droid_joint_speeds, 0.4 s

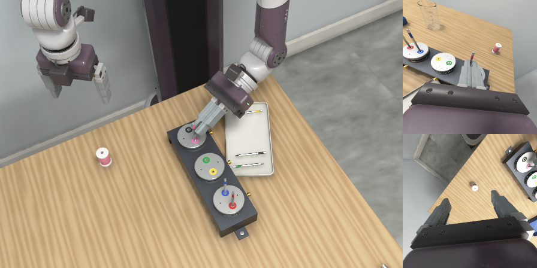R joints 24 9 39 104 1 28 2, 359 -321 213, 0 0 -100, 44 90 1, 94. L joints -21 36 79 54 -48 -58 -171, 435 -103 95, 40 -82 -42, -90 -44 0, 4. Torso joints 798. Camera 1004 -222 983, -53 11 -84, 27 96 -4

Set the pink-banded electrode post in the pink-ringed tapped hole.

[0.00, 0.00, 0.00, 0.00, 0.00, 0.00, 0.00, 0.00, 0.25, 0.35, -0.43, -0.18, -1.08, -0.07, 0.37, 1.00, 0.000]
